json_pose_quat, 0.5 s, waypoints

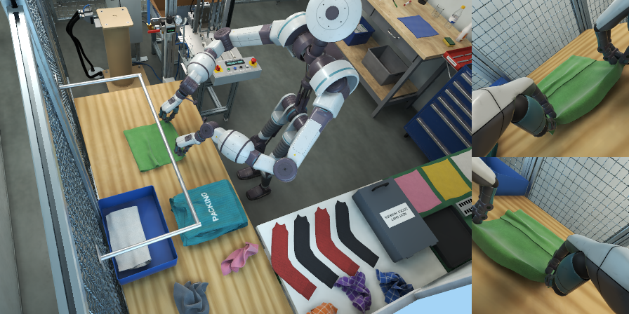R 716 -189 63, 5 1 -100, 99 13 5, 0, tips 23 50 151, 29 71 155, 6 67 153. L 708 53 63, 5 -1 -100, -99 15 -5, 0, tips 21 -47 154, 29 -68 156, 5 -65 155. Base. Camera 1124 1035 1669, -36 -44 -82, -90 38 19
{"right": {"position": [0.716, -0.189, 0.063], "rotation": [0.016, 0.661, 0.750, 0.020], "gripper": 0.000, "thumb": [0.023, 0.050, 0.151], "index": [0.029, 0.071, 0.155], "middle": [0.006, 0.067, 0.153]}, "left": {"position": [0.708, 0.053, 0.063], "rotation": [0.015, -0.651, 0.758, -0.020], "gripper": 0.000, "thumb": [0.021, -0.047, 0.154], "index": [0.029, -0.068, 0.156], "middle": [0.005, -0.065, 0.155]}, "base": [0.000, 0.000, 0.000]}

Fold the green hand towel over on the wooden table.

{"right": {"position": [0.739, -0.190, 0.103], "rotation": [0.012, 0.661, 0.751, 0.011], "thumb": [0.025, 0.077, 0.139], "index": [0.029, 0.049, 0.145], "middle": [0.006, 0.059, 0.149]}, "left": {"position": [0.734, 0.052, 0.103], "rotation": [0.010, -0.651, 0.759, -0.011], "thumb": [0.025, -0.082, 0.138], "index": [0.029, -0.043, 0.145], "middle": [0.007, -0.052, 0.148]}}
